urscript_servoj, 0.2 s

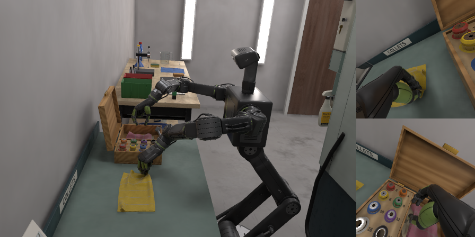R joints 90 32 -80 100 -120 78 -105, 553 -58 162, 1 21 -98, 100 -4 0, 29, tips 15 25 124, 24 69 125, 6 68 125, -10 40 66, -21 39 59. L joints 104 43 -123 112 -131 68 -73, 521 215 28, 5 -2 -100, -92 -39 -4, 0, tips 15 -39 125, 23 -50 125, 7 -49 126, -10 -42 56, -22 -42 51. Torso joints 397. Base. Camera 496 1540 792, -8 -93 -35, -100 6 7
servoj([1.5718, 0.5584, -1.3911, 1.7501, -2.0920, 1.3562, -1.8258]) # right
rq_move(179) # right
set_thumb([0.015, 0.025, 0.124]) # right
set_index([0.024, 0.069, 0.125]) # right
set_middle([0.006, 0.068, 0.125]) # right
set_ring([-0.010, 0.040, 0.066]) # right
set_little([-0.021, 0.039, 0.059]) # right
servoj([1.8178, 0.7526, -2.1458, 1.9520, -2.2939, 1.1907, -1.2715]) # left
rq_move(255) # left
set_thumb([0.015, -0.039, 0.125]) # left
set_index([0.023, -0.050, 0.125]) # left
set_middle([0.007, -0.049, 0.126]) # left
set_ring([-0.010, -0.042, 0.056]) # left
set_little([-0.022, -0.042, 0.051]) # left
set_torso([0.397])
set_base([0.000, 0.000, 0.0000])

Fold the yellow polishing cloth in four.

set_thumb([0.015, 0.024, 0.124]) # right
set_middle([0.006, 0.069, 0.125]) # right
set_thumb([0.017, -0.048, 0.120]) # left
set_index([0.023, -0.053, 0.124]) # left
set_middle([0.007, -0.052, 0.123]) # left
set_ring([-0.010, -0.041, 0.060]) # left
set_little([-0.021, -0.040, 0.054]) # left
set_base([0.000, 0.000, -0.0001])
